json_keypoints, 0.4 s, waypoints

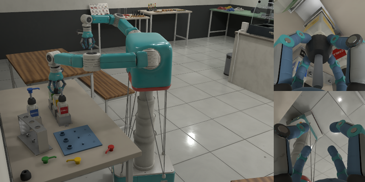R 399 -423 297, -1 0 -100, -93 -36 1, 49, tips 0 -31 123, 31 0 123, 0 31 123, -31 0 123. L 580 126 161, 0 1 -100, -89 -45 -1, 37, tips 0 25 122, 27 0 123, 0 -25 123, -24 0 122. Base. Camera 331 1715 825, -14 -91 -39, -99 14 2
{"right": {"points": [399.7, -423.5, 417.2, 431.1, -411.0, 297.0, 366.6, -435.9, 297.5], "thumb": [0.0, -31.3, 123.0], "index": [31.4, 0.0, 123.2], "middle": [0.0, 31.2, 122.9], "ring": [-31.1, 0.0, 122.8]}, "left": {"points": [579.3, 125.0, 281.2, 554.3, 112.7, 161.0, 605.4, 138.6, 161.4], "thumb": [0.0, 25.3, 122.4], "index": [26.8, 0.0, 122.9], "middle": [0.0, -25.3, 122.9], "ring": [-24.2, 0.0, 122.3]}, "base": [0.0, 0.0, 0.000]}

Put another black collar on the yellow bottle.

{"right": {"points": [399.8, -423.3, 417.2, 431.2, -410.9, 297.0, 367.0, -435.7, 297.4], "thumb": [0.0, -30.9, 122.9], "index": [31.0, 0.0, 123.2], "middle": [0.0, 30.5, 122.7], "ring": [-30.6, 0.0, 122.7]}, "left": {"points": [578.3, 125.4, 279.5, 558.9, 133.2, 159.4, 599.5, 119.9, 159.6], "thumb": [0.0, 10.6, 116.1], "index": [8.3, -1.0, 115.4], "middle": [-3.0, -2.8, 112.4], "ring": [-6.2, -1.0, 114.8]}, "base": [0.3, 0.0, 0.000]}
